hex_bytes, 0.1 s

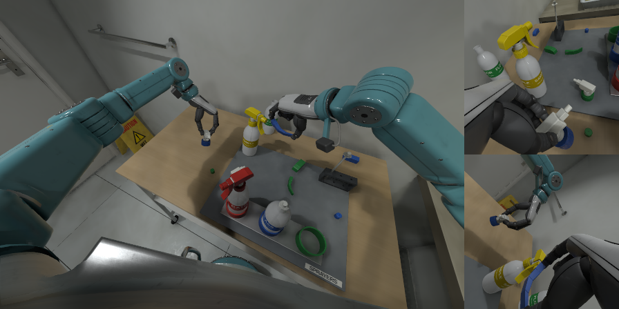R 147 302 345, 2 95 31, -67 -22 71, 48, tips 15 3 124, 15 87 125, 6 44 63. L -99 417 441, -11 91 -41, -94 -23 -25, 13, tips 16 -32 124, 22 -60 125, 4 -59 125. Base. Camera 1397, 0 78 62, 100 0 0

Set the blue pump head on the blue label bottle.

8408A97947CE753882A9F8008008008008008008008008008307F07BC7E0872741FF0800800800800800800800800800800800800
